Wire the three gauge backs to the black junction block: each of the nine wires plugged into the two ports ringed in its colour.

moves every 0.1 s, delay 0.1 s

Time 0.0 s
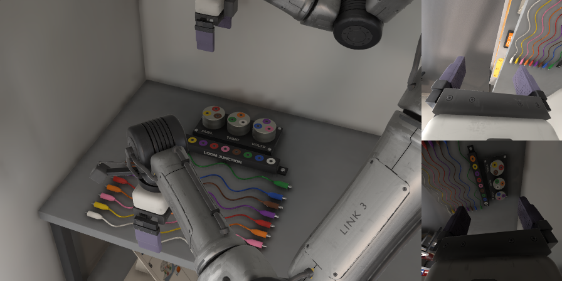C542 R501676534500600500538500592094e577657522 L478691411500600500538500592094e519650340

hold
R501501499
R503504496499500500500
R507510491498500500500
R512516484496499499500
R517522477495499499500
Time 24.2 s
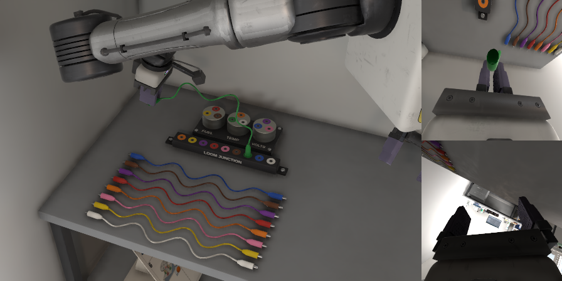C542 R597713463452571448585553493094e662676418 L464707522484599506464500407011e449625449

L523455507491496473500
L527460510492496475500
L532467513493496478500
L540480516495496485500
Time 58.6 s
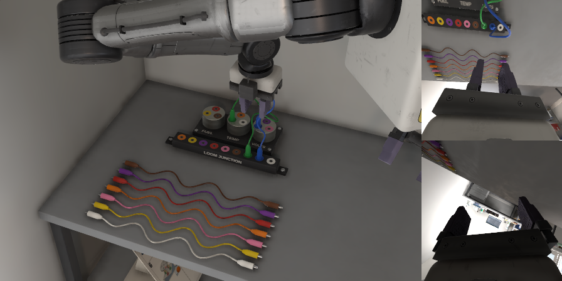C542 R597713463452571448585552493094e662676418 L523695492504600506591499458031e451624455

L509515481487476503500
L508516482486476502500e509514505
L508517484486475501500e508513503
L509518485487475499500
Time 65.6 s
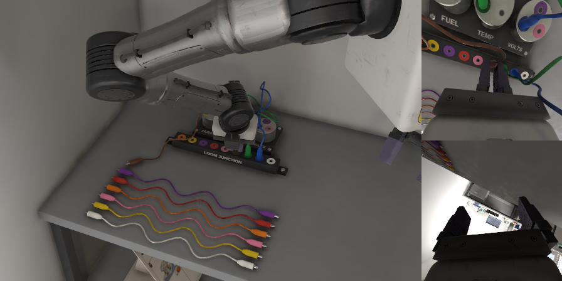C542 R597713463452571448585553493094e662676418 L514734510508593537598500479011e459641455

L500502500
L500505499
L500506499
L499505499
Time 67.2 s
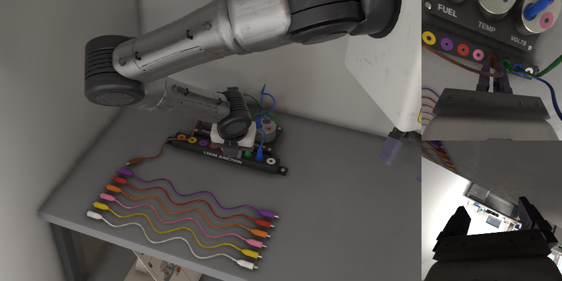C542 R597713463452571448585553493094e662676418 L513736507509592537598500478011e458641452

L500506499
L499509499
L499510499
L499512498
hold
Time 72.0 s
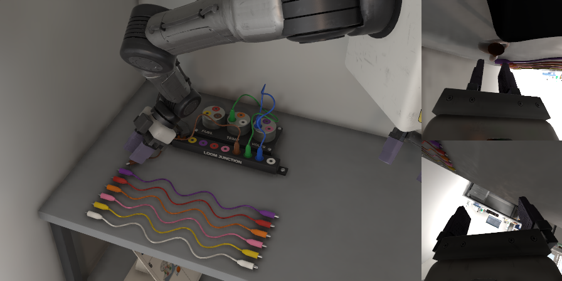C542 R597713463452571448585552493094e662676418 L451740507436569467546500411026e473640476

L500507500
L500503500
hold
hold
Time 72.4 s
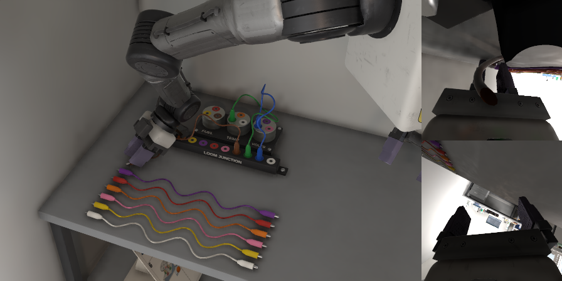C542 R597713463452571448585553493094e662676418 L451743507436569467545500411024e475643476

L500500500500500500476
hold
hold
hold
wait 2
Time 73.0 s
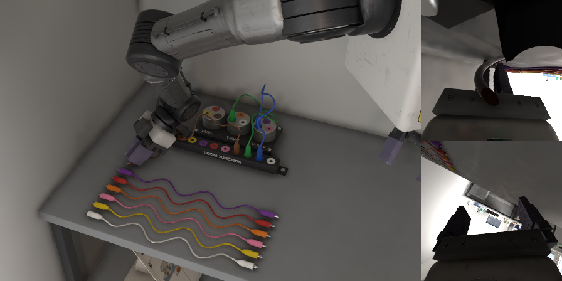C542 R597713463452571448585553493094e662676418 L451743507436569467545500411012e475643476

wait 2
L500495500
L501489500501501498500
L503478501503503494500
L507468500505504488500
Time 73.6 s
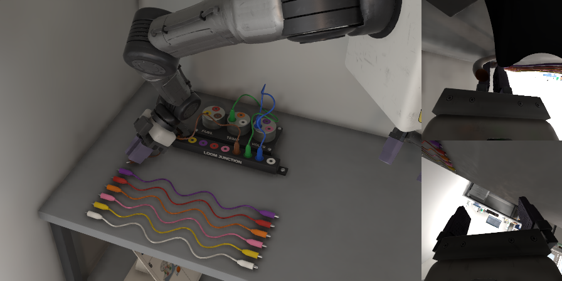C542 R597713463452571448585553493094e662676418 L452741507436570468545500411011e473641476

L510459500507506483500e457454478
L513455501509507479500
L515454502509508476500
L515455503509508475500
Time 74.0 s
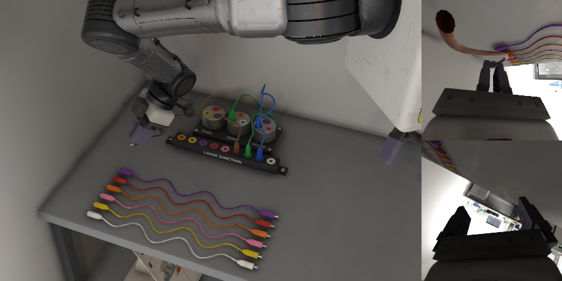C542 R597713463452571448585553493094e662676418 L456725507451585481537500407011e456624467

L515456505508508475500
L515456506507508475500
L516457509507509475500
L516459510506509475500e490480477
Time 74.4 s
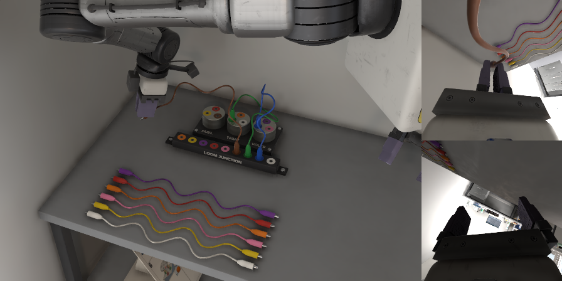C542 R597713463452571448585553493094e662676418 L462706509483598495526500403011e445610451

L518461513505508475500
L519463516504508475500
L522467521503509477500
L525473526502509481500
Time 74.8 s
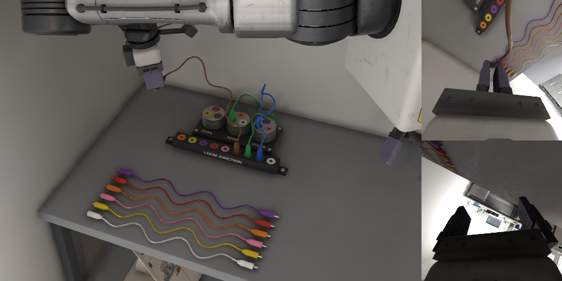C542 R597713463452571448585553493094e662676418 L469690514518598502513500401011e442604444

L530485531501509488500
L534499533500510494500e513506538
L534517532500510498500e518512544
L532531529500509500500e522519543
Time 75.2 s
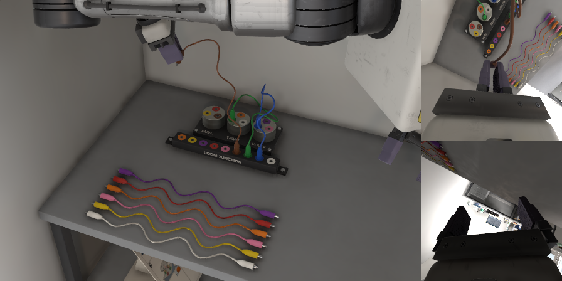C542 R597713463452571448585553493094e662676418 L481683526537593499500500400011e445606454

L529543522500507500500e524526537
L526548517501505500500e524529530
L523553511501503500500e525533525
L521554507e525533520
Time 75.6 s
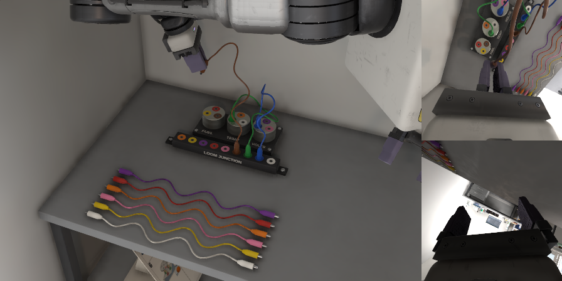C542 R597713463452571448585552493094e662676418 L494699536538592495488500401011e455616470

L518551504
L514546502
L509536500
L504527500
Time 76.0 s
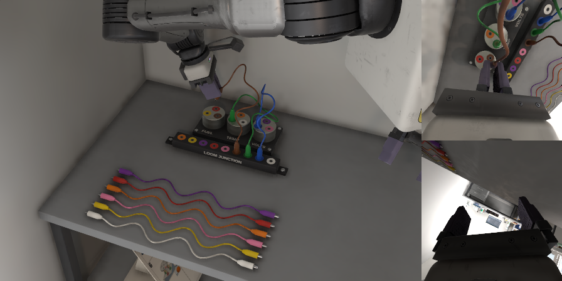C542 R597713463452571448585552493094e662676418 L502721538538592495487500401011e466629477

L501517500500500501500
R500500500 L500510500
hold
hold
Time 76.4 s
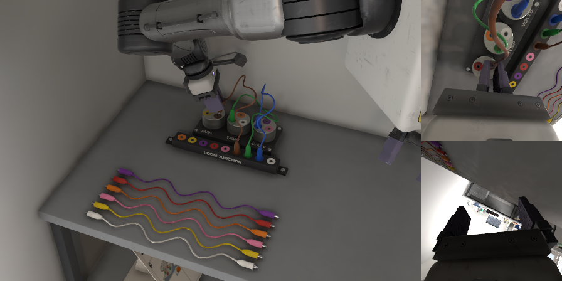C542 R597713463452571448585553493094e662676418 L503729538537593495487500401011e470635478

hold
L500502499
L500505498
L500506498
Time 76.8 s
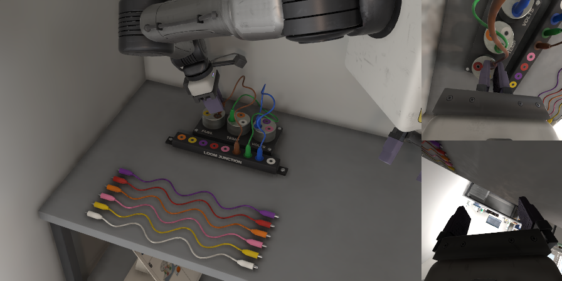C542 R597713463452571448585553493094e662676418 L503730538537593495487500401011e470635478

L499505499
L498505499
L497504498
L494504498
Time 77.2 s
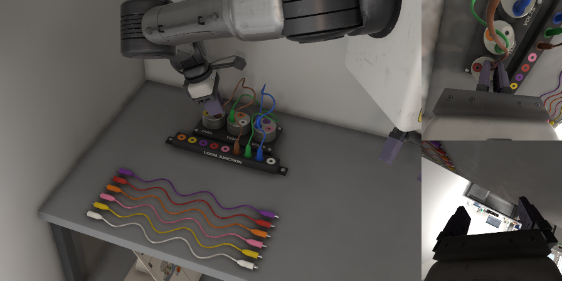C542 R597713463452571448585553493094e662676418 L503731538538592495487500401011e471637478

L491504499
L488504499
L489504499
L493504498
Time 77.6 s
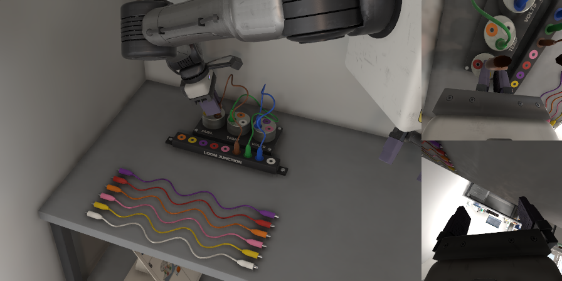C542 R597713463452571448585553493094e662676418 L501731538539592495487500401011e471637477

L499504497
hold
hold
hold
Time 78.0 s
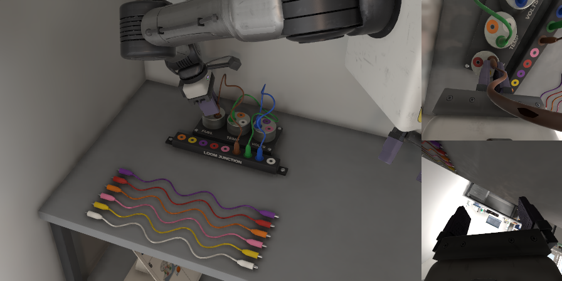C542 R597713463452571448585553493094e662676418 L500731538538592496487501401011e471637477

L500507496e503500503
L500509496
L500511495
L500513495
hold
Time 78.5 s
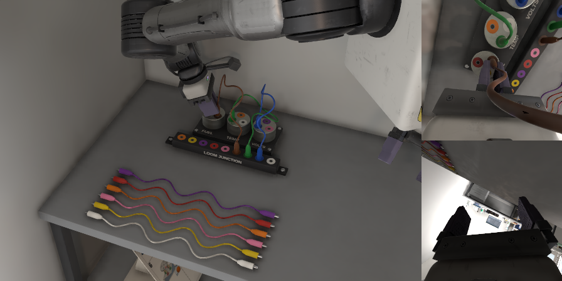C542 R597713464452571448585553493094e662676418 L500732538538592496487501401011e472637478

hold
hold
L500504497
L500501500499500502510
L500500500499500501506
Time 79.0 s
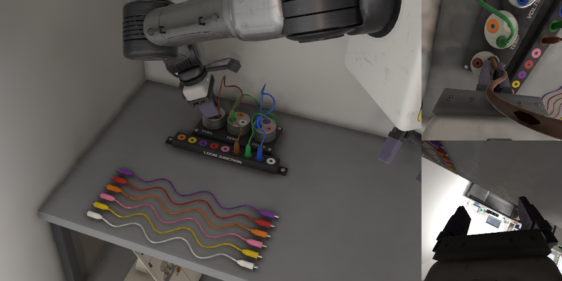C542 R597713464452571448585553493094e662676418 L500733538538592496488501401011e472638478

hold
hold
hold
hold
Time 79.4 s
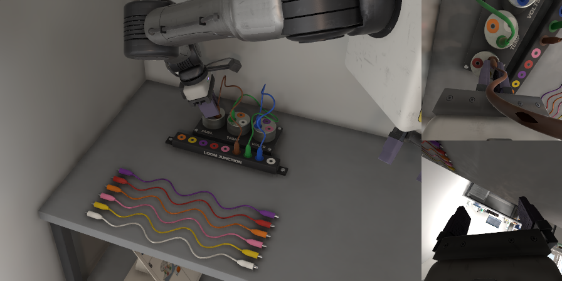C542 R597713463452571448585553493094e662676418 L500733538538593495488500401011e472638478

hold
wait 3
L498496501
L496490501
L492481501
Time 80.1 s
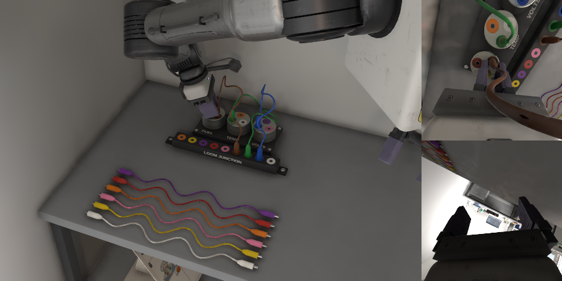C542 R597713463452571448585553493094e662676418 L500732538537593495487500401017e472637478

L489474501
L486465502
L484459502e479472493
L481454502e479470493
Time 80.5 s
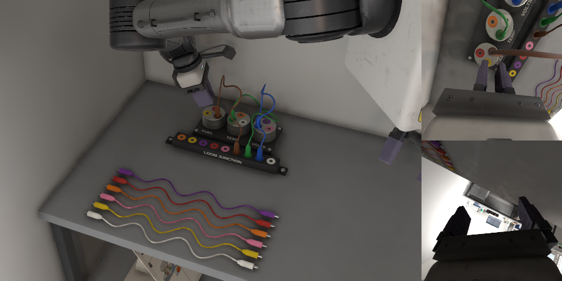C542 R597713463452571448585553493094e662676418 L496722539537593495488500401017e466631476

L480453502500501500514e480470490
L478453498e480472486
L475458491500502500500e480475482
L469470480500504500500e480480476
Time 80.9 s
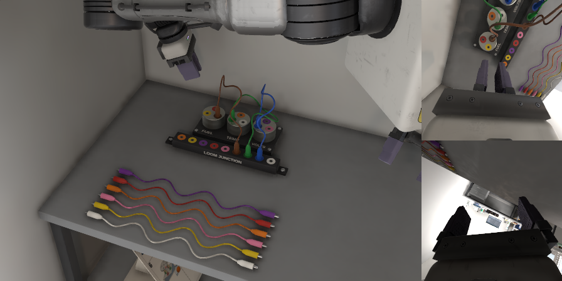C542 R597713463452571448585553493094e662676418 L488702539537593495487500401017e457618472

L465486471500505501500
L463502465501505506500
L465514464502505512500
L469521466503504520500
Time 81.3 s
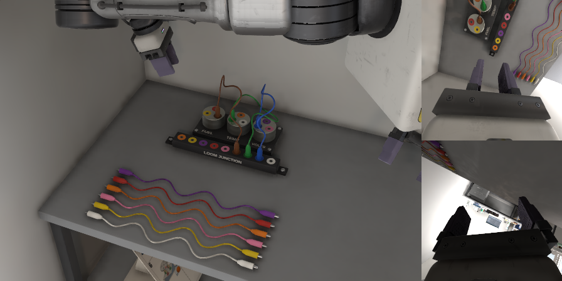C542 R597713463452571448585553493094e662676418 L473695528533594494481500402031e449612460

L473524469505504525500
L475526472507504527500e494495485
L476527472507504527500
L478529474507504527500
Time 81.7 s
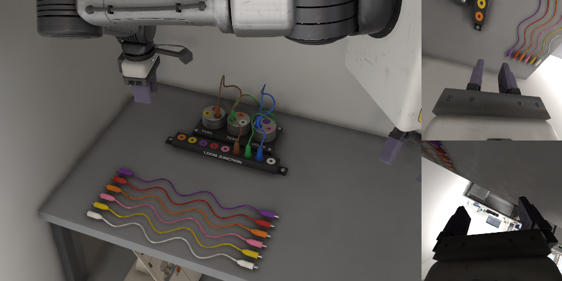C542 R597713463452571448585553493094e662676418 L461704515500600500475500403031e445610451

L480531475508504527500
L482533477509505527500
L483534479509504528500
L485535482509504527500
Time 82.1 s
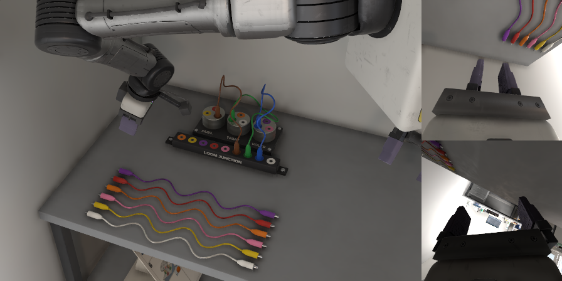C542 R597713463452571448585553493094e662676418 L452717504463592512469500405031e445615448

L488534485509504524500
L492526489507503519500
L495517494505502513500
L497508498
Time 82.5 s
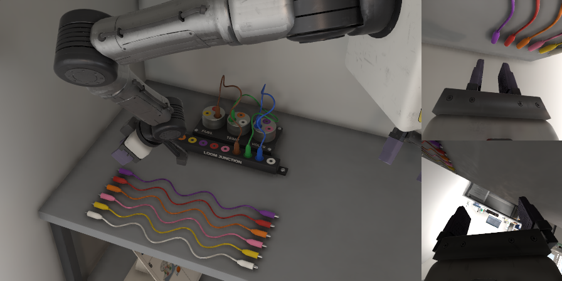C542 R597713463452571448585552493094e662676418 L447731497436573525464500407031e450629449

hold
L499500500500500501500
hold
hold
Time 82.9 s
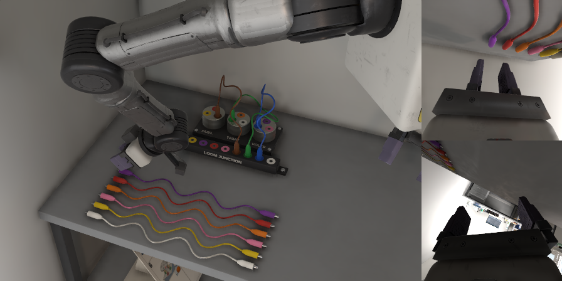C542 R597713463452571448585553493094e662676418 L446733497432568527463500407031e452632450

L500504501500500500493
L500508502
L500513503500501499500
L500517503
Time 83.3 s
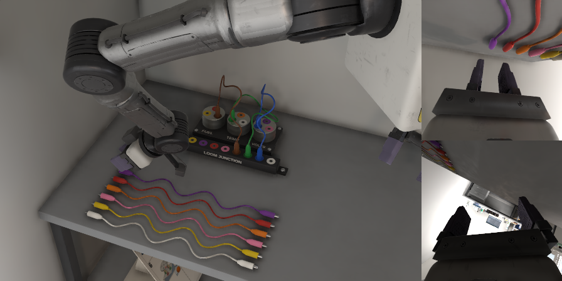C542 R597713463452571448585553493094e662676418 L446735497432568527463500407031e453633450

L500517503499501500500e509511509
L500515502e508509509
L500510501
L500507500
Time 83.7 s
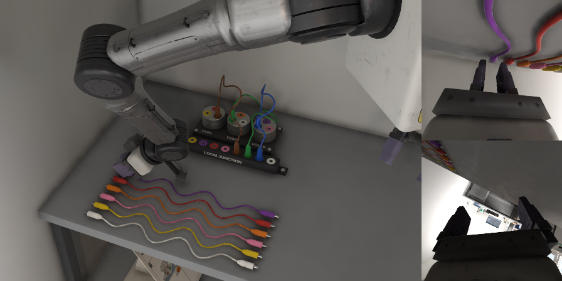C542 R597713463452571448585552493094e662676418 L446741499433568528462500408024e456637454

hold
hold
hold
L499500499500500500476
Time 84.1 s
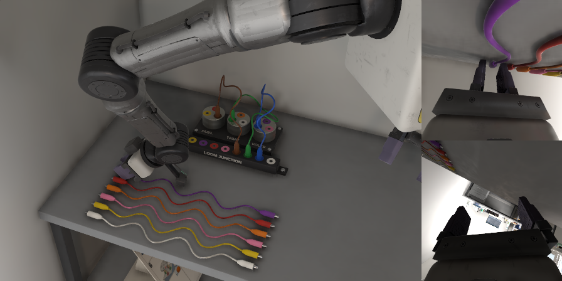C542 R597713463452571448585553493094e662676418 L446743499433568528462500408024e457639454

hold
hold
hold
hold
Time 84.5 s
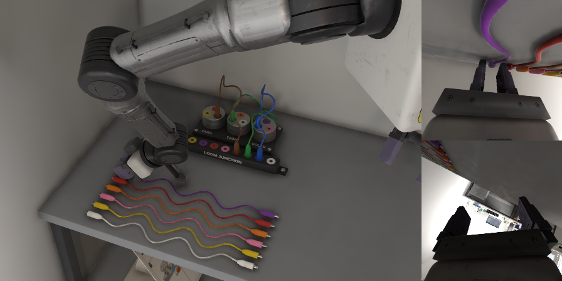C542 R597713463452571448585553493094e662676418 L446743498433568528462500408023e457639454

hold
hold
hold
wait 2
L501496501500500499500
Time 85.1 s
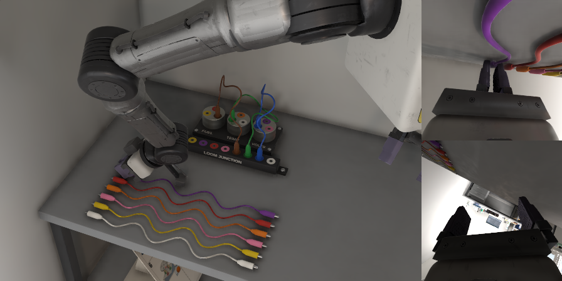C542 R597713463452571448585553493094e662676418 L446743498433568528462500408011e457639454

L501490501500499498500
L502482502498495495500
L506475504497492490500
L511473506496488485500
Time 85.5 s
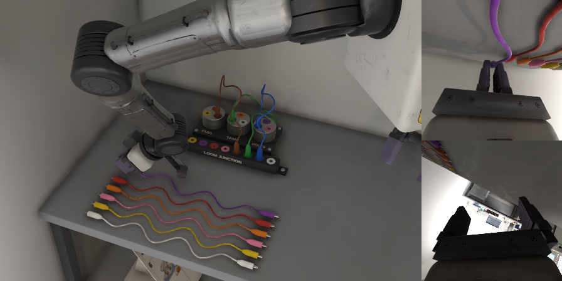C542 R597713463452571448585553493094e662676418 L447738499435572523466500406011e455635453

L515475507495486481500
L521478510496485479500
L525482511497484479500
L526486511498484479500
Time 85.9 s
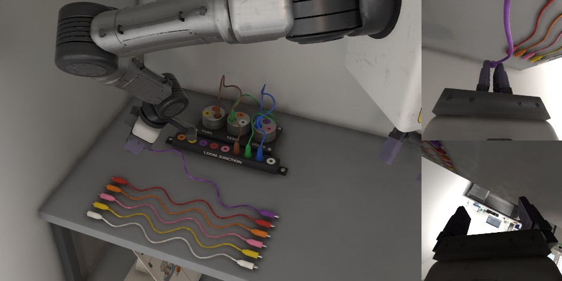C542 R597713463452571448585553493094e662676418 L454727502454589508486501401011e450626452

L526489511499484479500
L527492511500484479500e499494503
L527494511501485479500e500497503
L527496511503485479500
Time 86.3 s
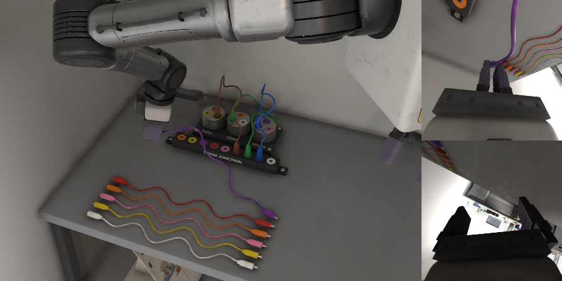C542 R597713463452571448585553493094e662676418 L466723507482598499510501400011e449622452

L527498510504484479500
L527500510505484480500
L527502511507484480500
L529505511508484482500
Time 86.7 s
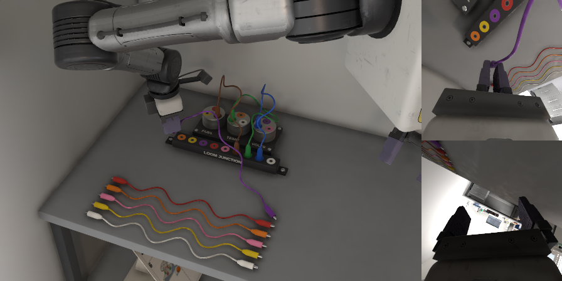C542 R597713463452571448585553493094e662676418 L477722512512599504532500405011e449624451

L530508511507484484500
L531514512506487488500
L529518512504490492500e511517510
L520520509502495496500
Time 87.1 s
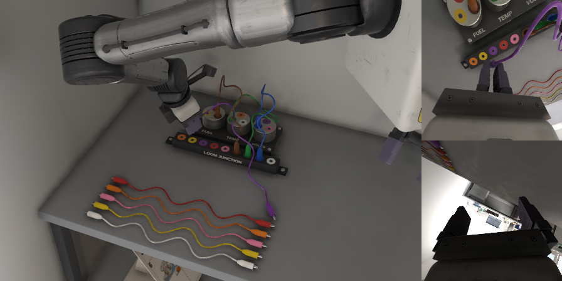C542 R597713463452571448585553493094e662676418 L490727516530594518551500414011e451630450

L510519506501498499500
L503515501
L501510500
hold
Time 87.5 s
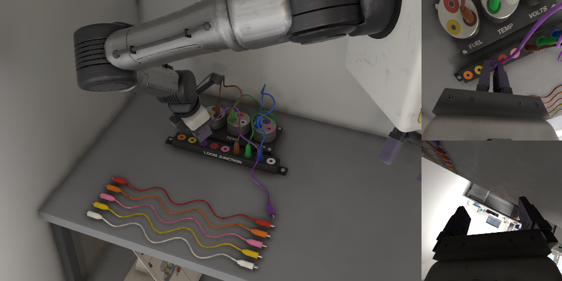C542 R597713463452571448585552493094e662676418 L494734518531593520554500416011e455635454

L500501500
hold
hold
hold
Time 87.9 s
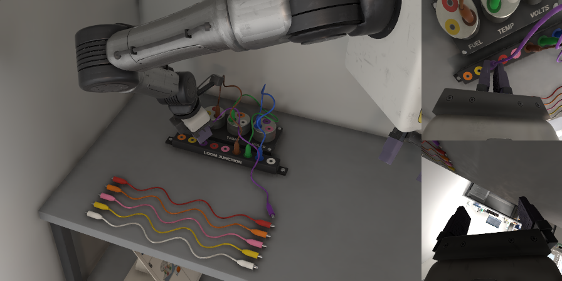C542 R597713463452571448585553493094e662676418 L494735518531593520554500416011e456636454

hold
L499502499
L499505498
L500506498
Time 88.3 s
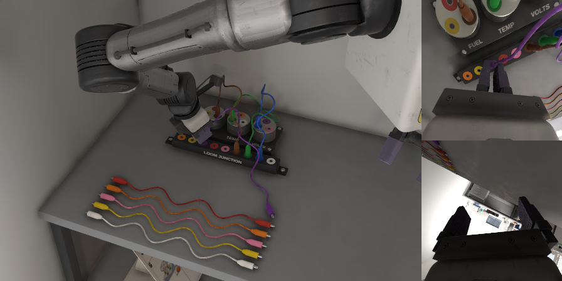C542 R597713463452571448585553493094e662676418 L494735518531593520554500416011e456636454

L500506499
L499504498
L497505497
L495505495
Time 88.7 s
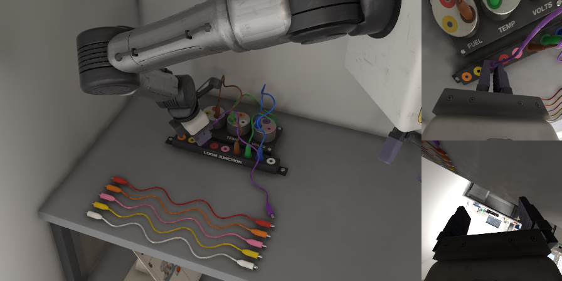C542 R597713463452571448585553493094e662676418 L494736518532592521554500416011e456637454

L493505493
L490505491
L490505491
L494505493
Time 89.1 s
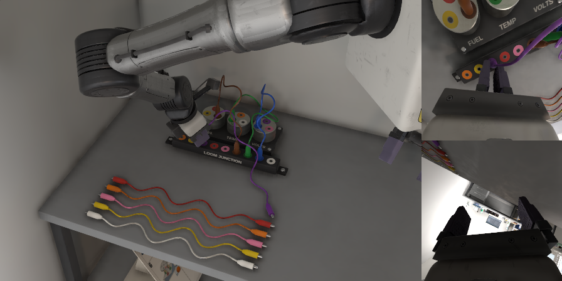C542 R597713464452571448585553493094e662676418 L492737517533592521554500416012e456637452

L500504497
hold
hold
hold
